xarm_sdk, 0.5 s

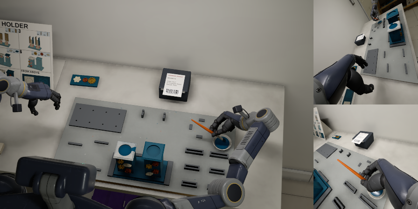R 571 -370 93, -38 61 -69, 92 30 -24, 3, tips 17 37 124, 24 56 127, 6 54 124, -10 42 57, -20 38 53. L 483 240 222, 1 0 -100, -58 82 0, 60, tips 14 -9 124, 24 -84 125, 6 -84 125, -10 -40 66, -21 -39 60. Base. Camera -415 -357 1621, 57 12 -81, 18 -98 -2
right.set_servo_cartesian([571.1, -370.3, 92.9, -160.7, -42.8, 94.7])
right.set_gripper_position(23)
right.move_thumb(16.5, 37.2, 123.9)
right.move_index(24.4, 55.6, 126.5)
right.move_middle(6.2, 53.9, 124.3)
right.move_ring(-10.3, 41.8, 57.1)
right.move_little(-20.4, 37.9, 53.5)
left.set_servo_cartesian([483.4, 240.4, 221.6, -179.8, 0.4, -144.8])
left.set_gripper_position(532)
left.move_thumb(14.5, -9.3, 124.0)
left.move_index(23.7, -84.3, 125.4)
left.move_middle(6.5, -84.4, 125.2)
left.move_ring(-10.1, -39.9, 65.8)
left.move_little(-21.0, -38.9, 59.7)
base.move(0.0, 0.0, 0.0)

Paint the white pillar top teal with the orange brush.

right.set_servo_cartesian([572.5, -366.8, 70.8, -160.6, -42.8, 94.6])
right.set_gripper_position(0)
right.move_thumb(21.2, 78.0, 99.9)
right.move_index(18.8, 33.5, 116.2)
right.move_middle(5.2, 36.7, 114.2)
right.move_ring(-10.6, 42.0, 56.4)
right.move_little(-19.5, 37.9, 54.0)
left.set_servo_cartesian([483.5, 240.4, 221.6, -179.7, 0.3, -144.8])
left.set_gripper_position(529)
left.move_thumb(14.5, -8.8, 124.5)
left.move_index(24.0, -84.2, 125.3)
left.move_ring(-10.2, -40.6, 65.0)
left.move_little(-20.7, -38.8, 59.7)
base.move(-0.1, 0.0, 0.0)
